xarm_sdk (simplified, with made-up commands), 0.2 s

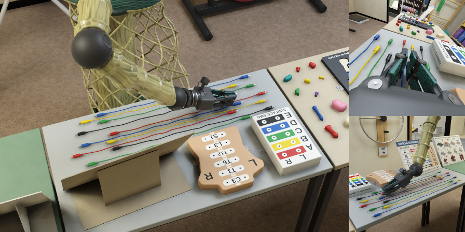R 601 -236 46, 62 71 -34, 76 -66 0, 8. Camera 1133 -1498 1464, -35 57 -74, 86 50 -2
arm.set_servo_cartesian([600.5, -235.5, 45.8, -179.6, -70.1, 48.7])
arm.set_gripper_position(61)

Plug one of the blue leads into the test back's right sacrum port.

arm.set_servo_cartesian([600.4, -239.2, 42.4, -179.6, -70.0, 48.8])
arm.set_gripper_position(68)
